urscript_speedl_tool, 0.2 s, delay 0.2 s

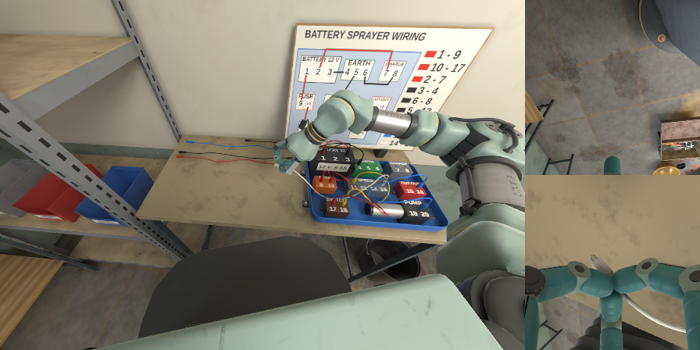R 61 422 391, -49 87 10, 70 46 -55, 2, tips 0 -8 130, 9 4 132, -8 4 133. L -410 204 50, 0 100 0, 99 0 17, 142, tips 0 82 147, 71 -41 147, -71 -41 147. Base. Head -10 50. Camera 530, 0 77 64, 100 0 0

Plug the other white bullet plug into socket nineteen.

speedl(in_tool([0.096, 0.165, -0.175, -0.24, -0.03, 1.11]), a=5) # right
rq_move(255) # right
set_thumb([0.000, 0.000, 0.000]) # right
set_index([0.000, 0.000, 0.000]) # right
set_middle([0.000, 0.000, 0.000]) # right
speedl(in_tool([0.000, 0.002, -0.001, 0.00, 0.00, 0.00]), a=5) # left
rq_move(0) # left
set_thumb([0.000, 0.000, 0.000]) # left
set_index([0.000, 0.000, 0.000]) # left
set_middle([0.000, 0.000, 0.000]) # left
set_base([0.000, 0.000, 0.00])
set_head([0.00, 0.00])
